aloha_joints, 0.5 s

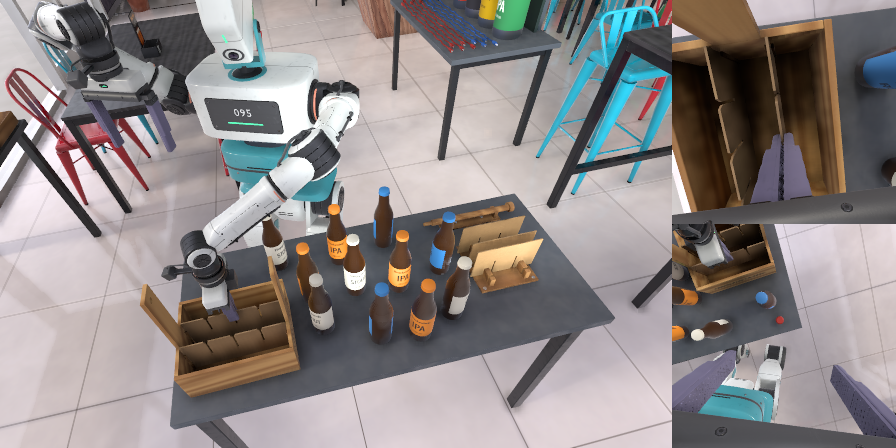R joints 154 37 -113 102 -38 99 -121, 333 -166 453, 0 0 -100, 0 -100 0, 128. L joints 103 5 -125 66 -62 67 -14, 544 49 105, -1 0 -100, -90 -44 1, 2. Torso joints 352. Base. Camera 951 466 936, -66 -20 -73, -22 97 -7
[1.797, 0.092, -2.179, 1.147, -1.082, 1.162, -0.239, 0.02, 2.688, 0.638, -1.976, 1.775, -0.671, 1.736, -2.115, 1.00, 0.352, 0.000, 0.000, 0.000]

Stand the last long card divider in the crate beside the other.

[1.798, 0.094, -2.180, 1.155, -1.084, 1.158, -0.234, 0.14, 2.688, 0.637, -1.976, 1.775, -0.671, 1.736, -2.115, 1.00, 0.352, 0.000, 0.000, 0.000]
